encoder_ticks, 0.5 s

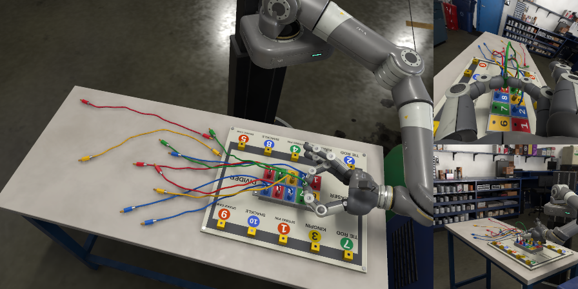R joints -49 103 -85 71 -16 117 136, 571 -90 143, -50 -84 -21, -86 45 24, 4, tips 0 -16 158, 30 96 176, 0 12 161, -30 96 176. Torso joints 810. Base. Camera 910 -408 919, -55 12 -83, 22 97 0
1488,3220,1077,2855,1871,3383,3597,4,0,-16,158,30,96,176,0,12,161,-30,96,176,810,0,0,2048

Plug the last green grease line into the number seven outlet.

1516,3262,1097,2792,1896,3401,3637,0,0,0,148,30,95,176,0,-14,142,-30,96,176,810,0,0,2048
